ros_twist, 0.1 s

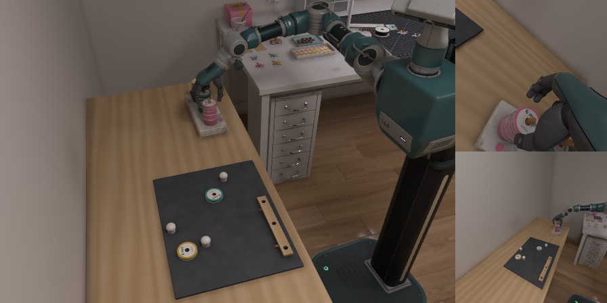R 482 -506 141, 2 1 -100, 100 -7 2, 61, tips 15 8 125, 24 84 125, 7 84 125, -10 41 60, -22 41 55. Base. Camera 825 700 948, -25 -72 -64, -94 34 -3

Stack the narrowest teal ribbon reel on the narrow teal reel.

twist: {linear: {x: 0.069, y: 0.226, z: -0.005}, angular: {x: 0.00, y: 0.00, z: 0.00}}
gripper: {position: 0.060}
thumb: {thumb_x: 0.000, thumb_y: 0.000, thumb_z: 0.000}
index: {index_x: 0.000, index_y: 0.000, index_z: 0.000}
middle: {middle_x: 0.000, middle_y: 0.000, middle_z: 0.000}
ring: {ring_x: 0.000, ring_y: 0.000, ring_z: 0.000}
little: {little_x: 0.000, little_y: 0.000, little_z: 0.000}
cmd_vel: {linear: {x: 0.000, y: 0.000}, angular: {z: 0.00}}
